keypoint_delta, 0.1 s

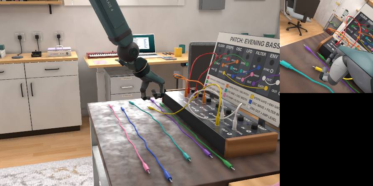R 47 330 1029, -5 99 11, 92 0 39, 8, tips 18 31 106, 18 64 108, 6 44 74. Camera 1188, 0 28 96, 100 1 0

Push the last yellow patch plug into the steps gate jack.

R499502501498500495506500500t500500500i500500500m500500500
